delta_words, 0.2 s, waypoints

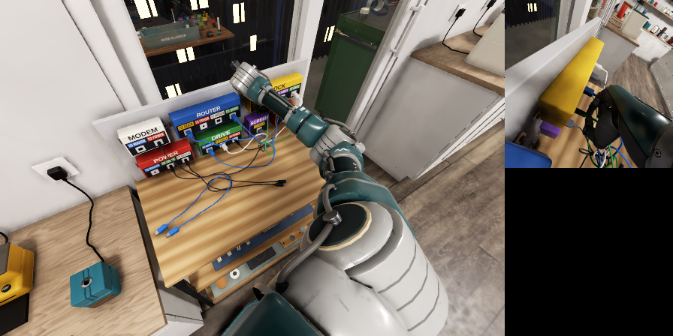R 42 496 665, -11 98 18, 87 1 49, 0, tips 16 38 107, 19 52 109, 7 45 63, -10 43 56, -22 41 51. Base. Head -46 52. Camera 672, 0 79 62, 100 0 0

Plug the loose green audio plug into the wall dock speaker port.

R left 6 up 2 away 7 tipaway 1 tipleft 1t505521485i505480484m500499500r500500500l500500500 B500500500
